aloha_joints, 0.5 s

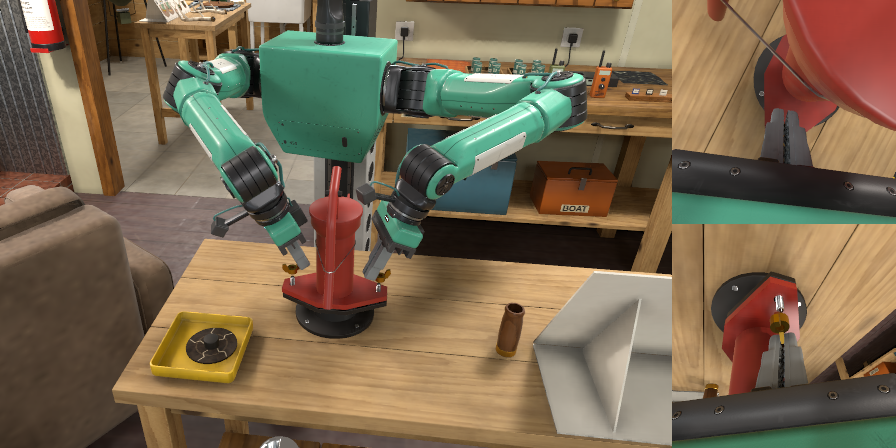R joints 102 -9 -113 41 -39 82 92, 674 147 109, -27 31 -91, -76 -65 1, 3. L joints 111 52 -114 93 -66 60 151, 664 276 107, 19 -37 -91, -88 -47 0, 3. Torso joints 520. Base. Camera 1452 444 677, -83 -25 -51, -29 96 1
[1.939, 0.916, -1.996, 1.622, -1.151, 1.051, 2.634, 0.02, 1.780, -0.155, -1.970, 0.711, -0.680, 1.436, 1.611, 0.02, 0.520, 0.000, 0.000, 0.000]

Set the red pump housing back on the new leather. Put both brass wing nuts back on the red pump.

[1.933, 0.916, -1.998, 1.629, -1.157, 1.042, 2.640, 0.00, 1.771, -0.150, -1.973, 0.723, -0.685, 1.421, 1.612, 0.00, 0.520, 0.000, 0.000, 0.000]
